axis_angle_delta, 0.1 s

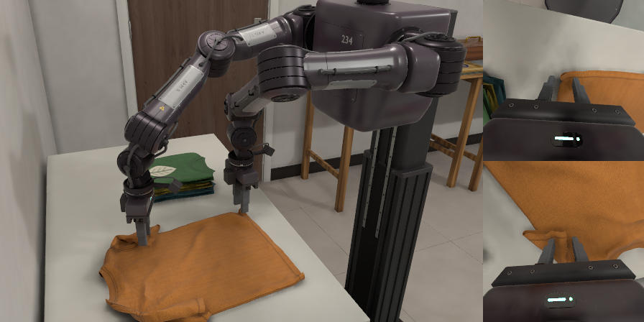R 611 -67 36, 0 0 -100, 41 91 0, 34. L 334 -103 37, 0 0 -100, -2 100 0, 35. Base. Camera 774 839 685, -38 -81 -44, -91 42 1

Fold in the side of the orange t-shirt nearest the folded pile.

right position: 0.0 0.1 0.1
left position: 0.0 0.1 -0.1
base: 0.0 0.0 0.0
